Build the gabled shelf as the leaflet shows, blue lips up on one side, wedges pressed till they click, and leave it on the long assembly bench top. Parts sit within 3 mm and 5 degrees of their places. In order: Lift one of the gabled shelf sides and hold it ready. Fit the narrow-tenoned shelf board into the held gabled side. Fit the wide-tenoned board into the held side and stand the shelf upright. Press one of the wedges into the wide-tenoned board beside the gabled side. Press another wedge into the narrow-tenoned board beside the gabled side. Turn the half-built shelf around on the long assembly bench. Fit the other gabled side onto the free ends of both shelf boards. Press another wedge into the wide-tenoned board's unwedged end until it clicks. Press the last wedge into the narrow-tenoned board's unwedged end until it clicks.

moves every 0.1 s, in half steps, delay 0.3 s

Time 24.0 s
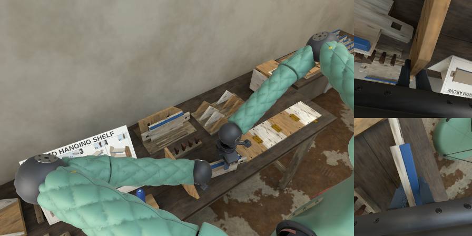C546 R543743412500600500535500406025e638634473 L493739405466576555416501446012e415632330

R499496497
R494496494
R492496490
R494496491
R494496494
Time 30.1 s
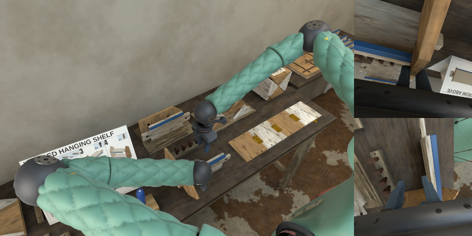C546 R518725426501600500554499416038e625622472 L493739405466576555416501446012e415633330

R447496582e466522497
R447498582e460522495
R447498582e454526494
R444496585e446522491
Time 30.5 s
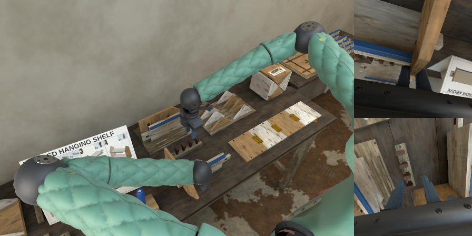C546 R504724447501600500554499416038e618624471 L493739405466576555416501446012e415633330

R445498584e444528490
R448500580e443534489
R457510570e444532487
R473524542
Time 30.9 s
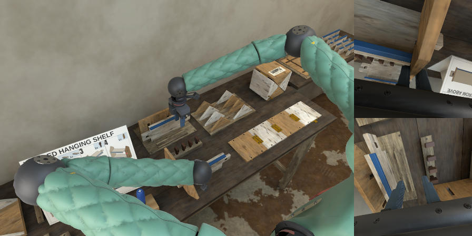C546 R491724466501600500554499416038e610627470 L493739405466576555416501446012e415633330

R490530520
R499518504
hold
hold
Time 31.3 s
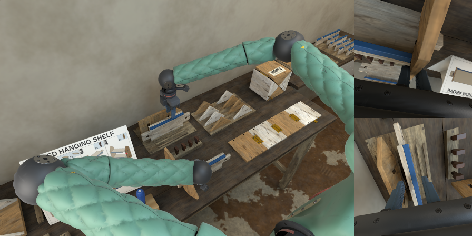C546 R483729478501600500554499416038e603632468 L493739405466576555416501446012e415633330

hold
hold
hold
R506496499
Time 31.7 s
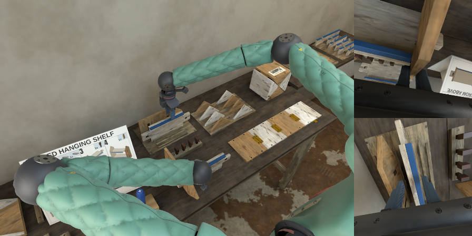C546 R483730479501600500554500416038e602632468 L493739405466576555416501446012e415632330

hold
hold
hold
R501512498
R501530498499500502500
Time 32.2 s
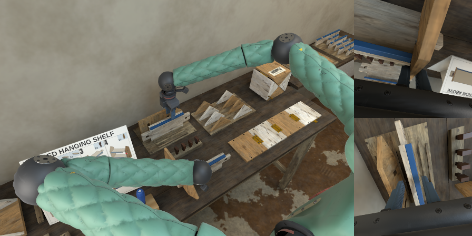C546 R483730479501600500554500416038e603632468 L493739405466576555416501446012e415633330

R504540498
R504542498e483538494
R504538498e478534493
R504530498e478530493
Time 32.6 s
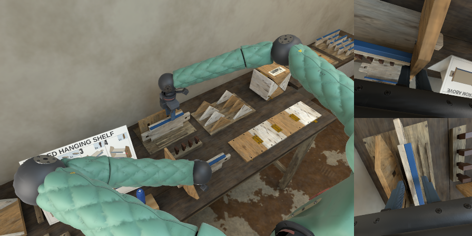C546 R483734479500600500553500415038e602636468 L493739405466576555416501446012e415632330

R504516498
hold
hold
R503496499500498500462
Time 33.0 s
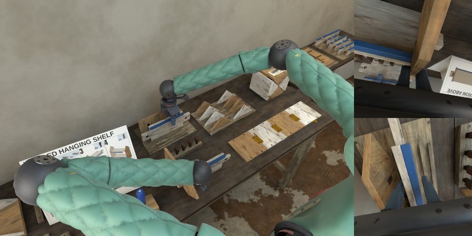C546 R483742478500600500554500416038e601639468 L493739405466576555416501446012e415632330

hold
hold
hold
hold
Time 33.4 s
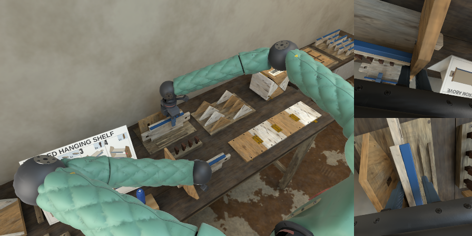C546 R483743478500600500554500416025e601639468 L493739405466576555416501446012e415633330

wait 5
R503492499
R503472499
R503444499
R505416496e502468501 Le500502500
R513402492499502502500e511456502
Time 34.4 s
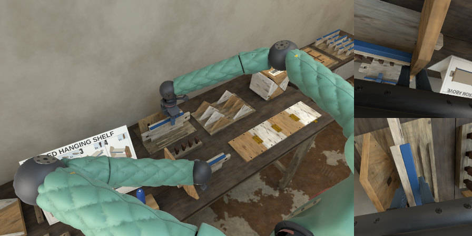C546 R483741479500600500554499416025e601638468 L493739405466576555416501446012e415633330

R540420471499504502500
R570460448500506500500
R585484439500508500500e562488512
R590492435500510500500e563488510
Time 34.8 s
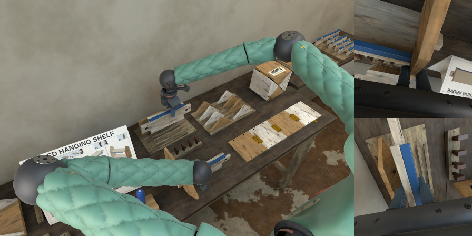C546 R485725477500600500553500415025e605630469 L493739405466576555416501446012e415633330

R591496433498510499500e566498509
R592498431498512499500e562502507
R591502430498512499500e559502505
R588508431498512499500e556502503
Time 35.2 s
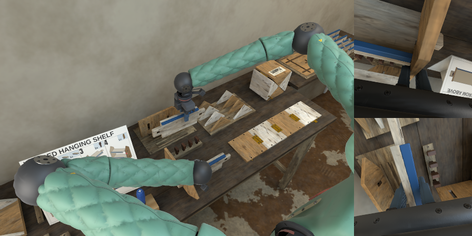C546 R503722464500600500548501412025e620624472 L493739405466576555416500446012e415633330

R580526435500510500500e544514502
R569548438500508500500e529532502
R549566443498508499500e509544504
R526576453498506499500e488548504
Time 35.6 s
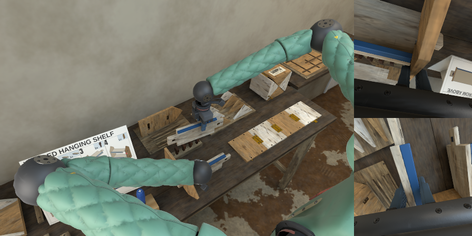C546 R524725448500600500539500408025e639622473 L493739405466576555416500446012e415633330

R499564461
R479542474
R481520485
hold
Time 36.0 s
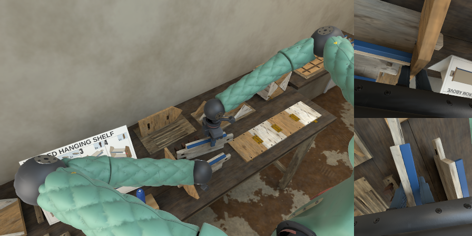C546 R531739438501600499536499407025e640628473 L493739405466576555416500446012e415633330

hold
hold
hold
hold
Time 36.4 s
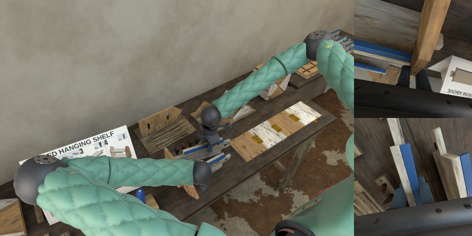C546 R528743436501600499536499407025e635633473 L493739405466576555416501446012e415633330

R498496499
hold
R499496497
hold
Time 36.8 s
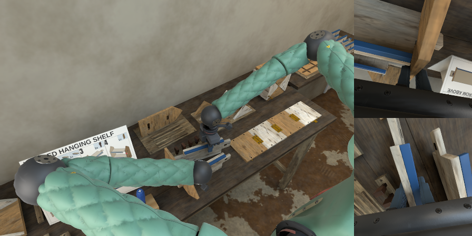C546 R528743436501600499536499407025e635633473 L493739405466576555416501446012e415633330

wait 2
R499496497502500501500
R494496494
R493496493502502501500
R493496493
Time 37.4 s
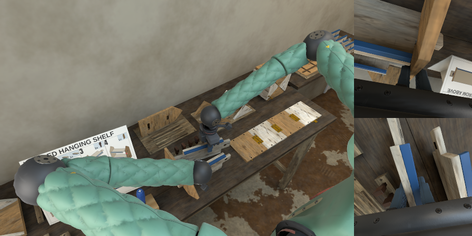C546 R527743436501600500536499407025e634633473 L493739405466576555416501446012e415633330

R495494492
R501494491
R503496495500498500500
R500496500500496500500
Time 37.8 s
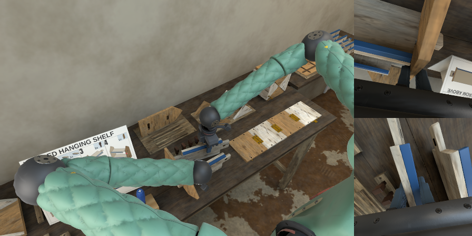C546 R526743435500600500535500406025e633633473 L493739405466576555416501446012e415633330

R495496504500494500500
R493496507502492501500
R493496507502492501500
R496496507499492502500
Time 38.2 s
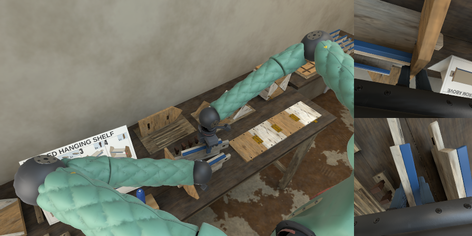C546 R525743434500600500537500407025e632633473 L493739405466576555416501446012e415633330

R496496507499492502500
R497496508500494500500
R495496508500494500500e482500498
R495496508500492500500
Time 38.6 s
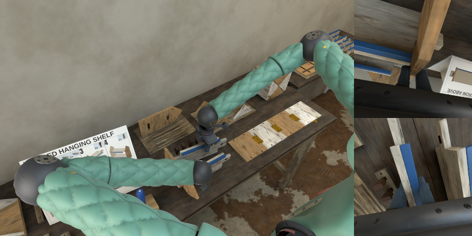C546 R524743436500600500542500409025e631633473 L493739405466576555416501446012e415633330

R494496506502492501500
R494496506502494501500
R493496507500494500500
R491496506500492500500
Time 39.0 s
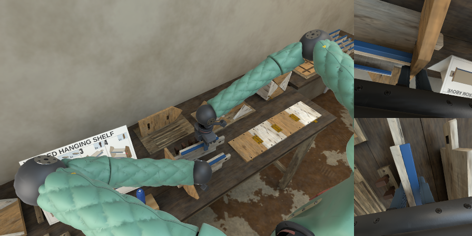C546 R523743438500600500547500412025e630632473 L493739405466576555416500446012e415633330

R492496502500494500500
R493496500500496500500
R492496497
R493496496501498503500
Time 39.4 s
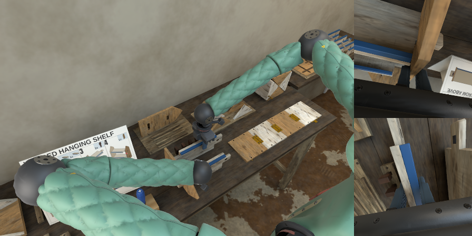C546 R521743440500600501552500414025e629632473 L493739405466576555416501446012e415633330

R493496496
R493496493500500500500
R493496493
R493496493
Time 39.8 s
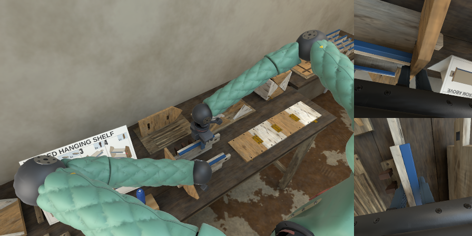C546 R518743440500600501554501416025e627632473 L493739405466576555416501446012e415633330

R493496493
R493496493
R493496493
R494496491
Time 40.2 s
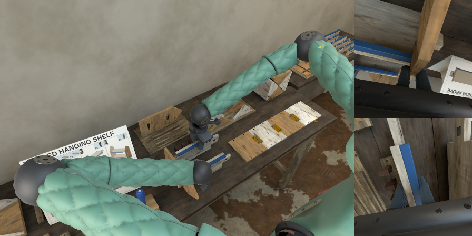C546 R516743439500600501554501416025e625632473 L493739405466576555416501446012e415633330

R494496491
R493496493
R493496493
R493496493
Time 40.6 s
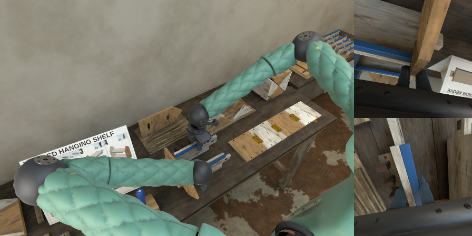C546 R515743437500600501554501416025e623633472 L493739405466576555416501446012e415633330

R494496494
R496496495
hold
hold
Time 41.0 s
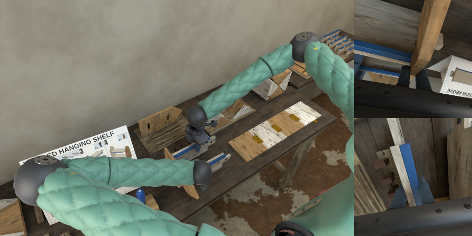C546 R512743436500600501554501416025e620633472 L493739405466576555416501446012e415633330

hold
R501496498500500500513
hold
hold
hold
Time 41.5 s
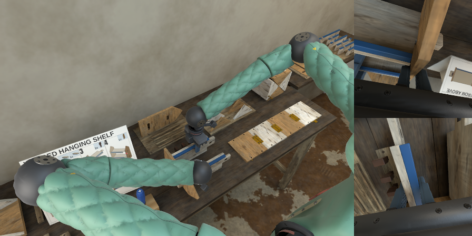C546 R512743436500600501554501416025e620633472 L493739405465576554416501446012e415633330

hold
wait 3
R503486499e496496499
R503462499e500480500
R508436503499500502500e512470500
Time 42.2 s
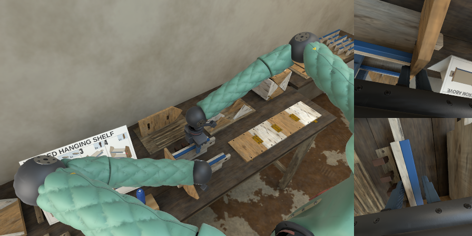C546 R512743436500600501554500416038e620633472 L493739405466577554416500446012e415633330

R515416510498500503500
R530418527495500508500
R555450550489500517500
R572478566484500525504e642526502
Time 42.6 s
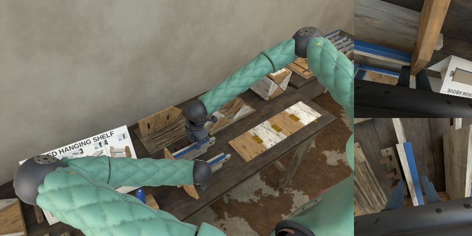C546 R513734436499600500554500416038e622628472 L493739405466577554416501446012e415632330

R576490573481500529500e647536493
R573488571479500532500e644546484
R569488566479500532500e637550477
R567488563481500533500e624548471 L499484497
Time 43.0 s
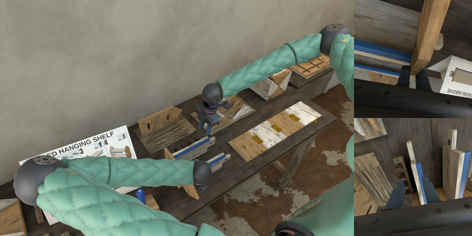C546 R525724448485598491554500416038e646626473 L493739405466576554416500446012e415633330

R561488561481500533500e606544469 L501460496
R552494556481502528500 L503444495506492494500
R533508541486502522500 L509448494515478484500e493500481
R507514522490500515500 L514456490521468475500
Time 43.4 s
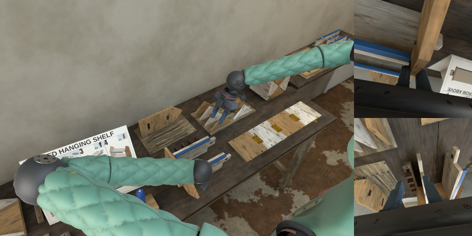C546 R541722465459588475554501416042e685637466 L494736405465577554416500446012e414630329

R486522503492500512500 L515472488522464474500
R475524491493500510500 L518482488522464474500
R472520484495500508500 L523484491522466474500
R473516483496500509500 L524486492523464472500
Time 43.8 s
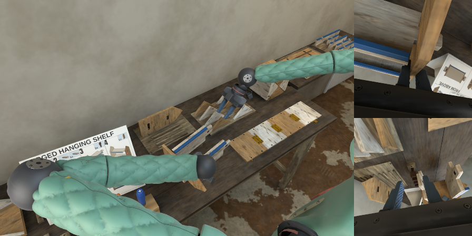C546 R545725472447579467553500415042e692644463 L496727404464575555431518430012e412634325

R475514484496500509500 L526488493523464472500
R476516482495500508500 L529490492525466473500
R472516481495500508500 L529492495525466473500
R472518481495500508500 L529494495525464473500e510554507
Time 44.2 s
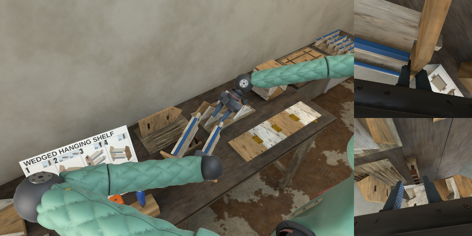C546 R539730469442573464553500415042e689649463 L501726402463575555460541418012e412645324

R473516483496500507500 L528494497525466473500
R475516484498500506500 L531494501525468473500
R473516480 L532496502525466473500
R473514483499502502500e463518509 L532496502524466475500
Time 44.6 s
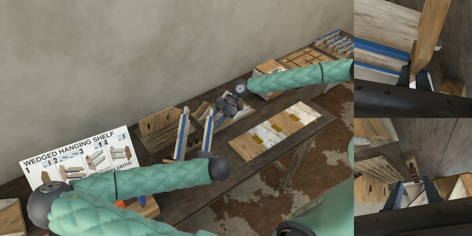C546 R533734466438568461553500415042e685655464 L507725402463573557492559420012e414657325

R475516484e463516509 L534496503525466473500
R475518484e461520508 L534496506525466473500e522548517
R475518484e462520507 L533496507525466473500e523516534
R482514488e468518505 L534496510525468473500e523490546
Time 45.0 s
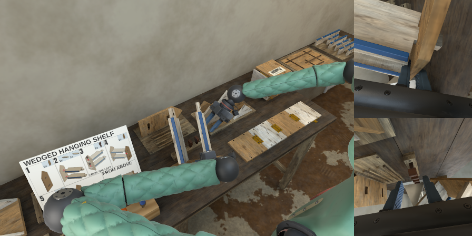C546 R527739462437567461553500415042e680658465 L514725403462572558527569433012e419672328

R489506491e478514505 L536494511526468474500e524482551
Re484510502 L535494513526468474500e526482552
L533496512525468476500e526480552
L532494514525468476500e528482552
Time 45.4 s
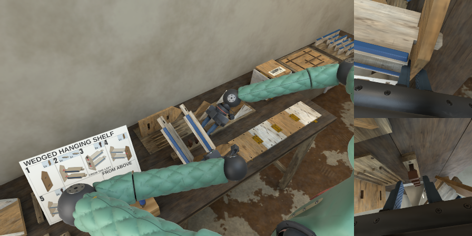C546 R523742460437567461553500415042e676660466 L521726405462571559554569452012e423674334

L532494516525468473500e528480549
L531494518525468473500e529476550
L530494520526468474500e531474551
L530494517525468476500e530478548
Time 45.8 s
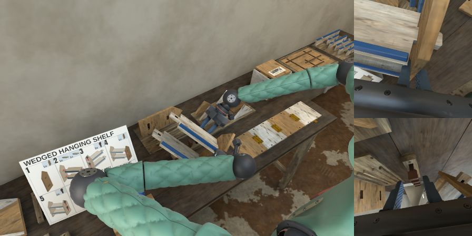C546 R523742460437567461553500415042e676660466 L528726409461569561577561480012e429671345

L528494519524468478500e529478547
L527494520524468475500e531478544
L526498519524470475500e529476540
L523502520524470475500e527474539
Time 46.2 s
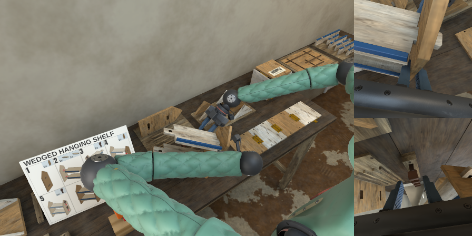C546 R523742460437567461552500415042e676660466 L535726414460567563590542512012e435667355

L523504520524468475500e529476540
L520510518521472478500e529482536
L516524513518478483500e528490530
L508526505511486490500e522494521
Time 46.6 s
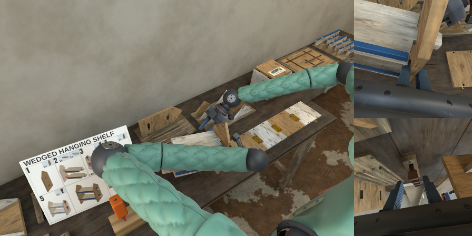C546 R523742460437567461552500415042e675660466 L541728419460565564590514542012e443662366

R499496497 L502512501e511494512
Le506494506
hold
hold
